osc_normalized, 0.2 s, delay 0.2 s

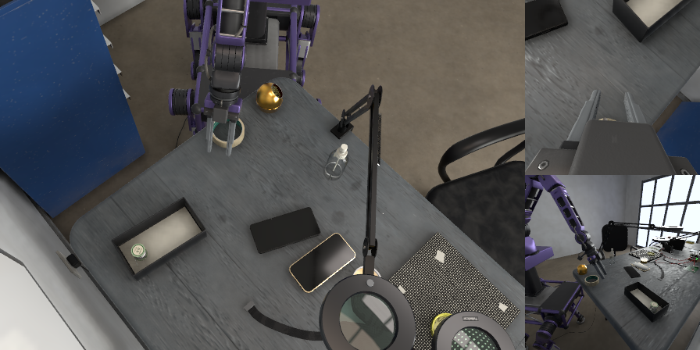R 559 -54 70, 45 -7 -89, -13 -99 1, 37. Camera 1091 14 1064, -43 4 -90, -4 100 6

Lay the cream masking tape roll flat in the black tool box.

[-0.189, 0.126, -0.015, 0.002, 0.007, 0.037, 0.07]
